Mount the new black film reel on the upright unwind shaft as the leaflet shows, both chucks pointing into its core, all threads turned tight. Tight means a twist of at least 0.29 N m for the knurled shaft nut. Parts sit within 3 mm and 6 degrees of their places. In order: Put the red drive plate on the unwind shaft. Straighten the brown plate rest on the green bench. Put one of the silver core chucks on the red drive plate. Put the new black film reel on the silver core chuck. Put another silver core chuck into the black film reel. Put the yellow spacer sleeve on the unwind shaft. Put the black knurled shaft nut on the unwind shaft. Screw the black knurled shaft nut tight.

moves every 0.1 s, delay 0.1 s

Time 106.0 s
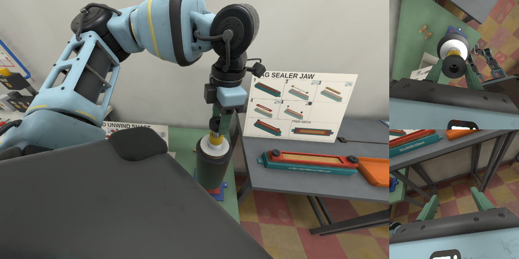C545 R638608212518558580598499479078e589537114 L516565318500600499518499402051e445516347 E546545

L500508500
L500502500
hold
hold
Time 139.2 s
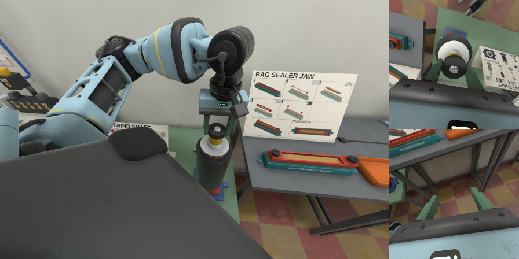C545 R638608212518557580598499479078e589537114 L516572318499600499402499518053e448531351 E546545

L500501501500549499500e499504501
L500501501500534499500
L500500501500521499500
L500500501500516499500
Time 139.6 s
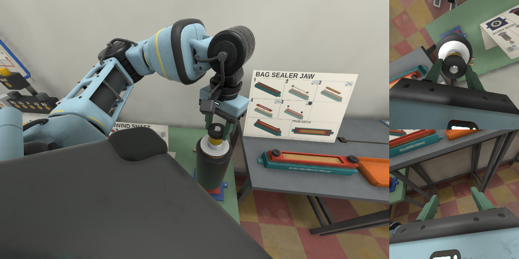C545 R638608212518558580598499479078e589537114 L516571318499600500431500572053e448532352 E546545

L500500501500516499500
L500500501500516499500
L500500500499516499500
L500500500499516499500
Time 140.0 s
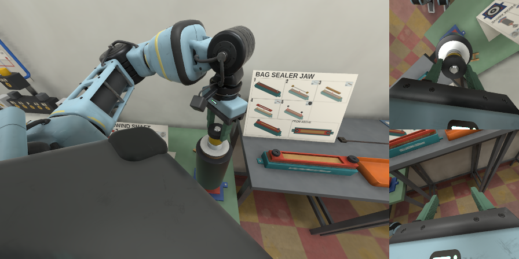C545 R638608212518558580598499479078e589537114 L516571318499600500451500587053e449534352 E546545

L500500500499516499500
L500500500499516499500
L500501500499514499500
L500501500499511499500
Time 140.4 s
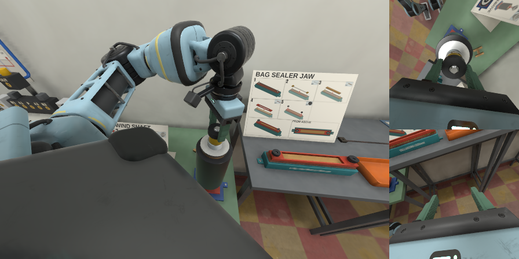C545 R638608212518558580598499479078e589537114 L516571318499600500472500596053e449535352 E546545

L500500500500498500500
hold
hold
hold
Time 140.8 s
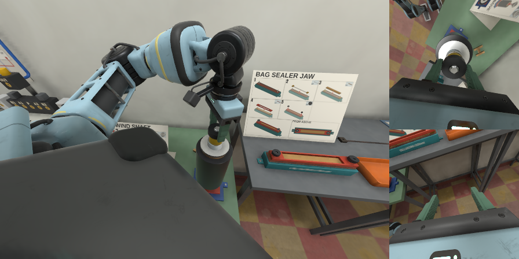C545 R638608212518558580598499479078e589537114 L516571318500600500473500596053e449535352 E546545

hold
L500500500500502500500
L500500500500504500500
L500500500500507500500
L500500500500508500500
hold
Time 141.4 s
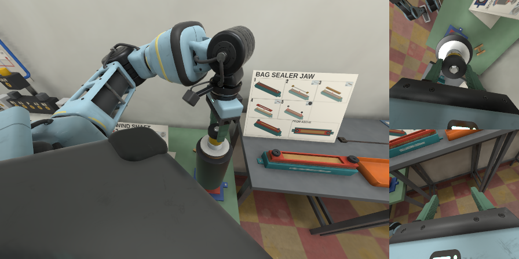C545 R638608212518558580598499479078e589537114 L516571318500600500478500598053e449535352 E546545

hold
hold
L500500500500502500531
hold
hold
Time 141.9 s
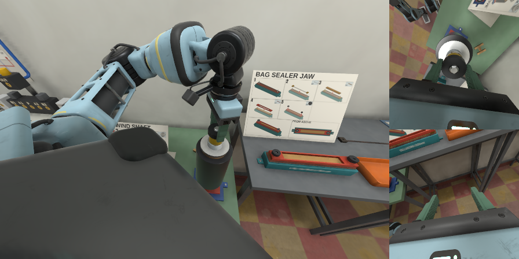C545 R638608212518558580598499479078e589537114 L516571318500600500480500598055e449536352 E546545

hold
hold
hold
L500494500
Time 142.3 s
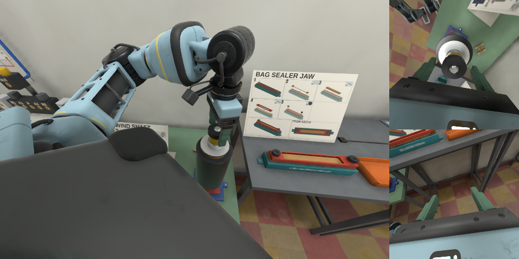C545 R638608212518558580598499479078e589537114 L516571318500600500482500598084e449536352 E546545

L500483500e502488498
L507474498e507476496
L520470493e521471494
L533473489e534469491
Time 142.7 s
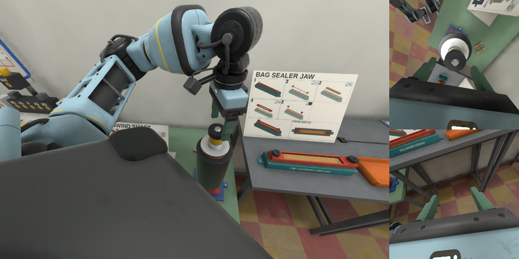C545 R638608212518557580598499479078e589537114 L518563317500600500482500598084e451531351 E546545

L542480486e540474487
L546483485e545481486
L544488485e545489485
L538488487e535489485
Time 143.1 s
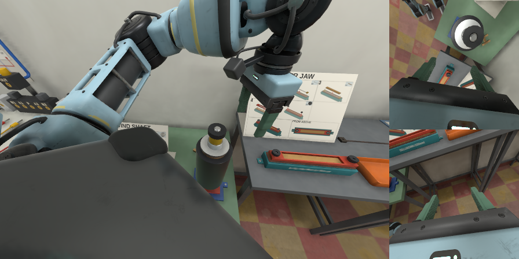C545 R638608212518558580598499479078e589537114 L536555311499600500482499598084e468520346 E546545

L528492491
L516495495
hold
hold
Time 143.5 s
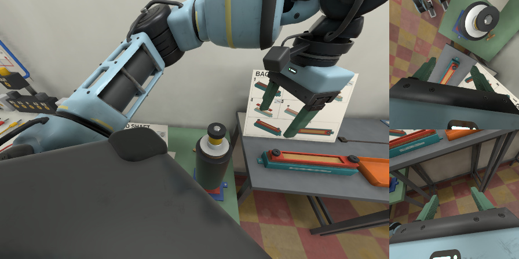C545 R638607212518557580598499479078e589536114 L546550308499600501482499598084e479515341 E546545

hold
hold
hold
hold
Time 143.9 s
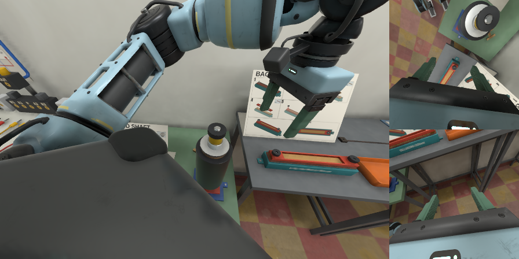C545 R638607212518558580598499479078e589536114 L546551308500600500482499598084e480515341 E546545

L500500500
hold
hold
hold
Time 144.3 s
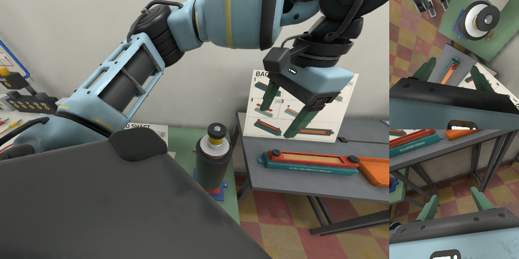C545 R638607212518558580598499479078e589536114 L546551308500600500482499598084e480515341 E546545

done
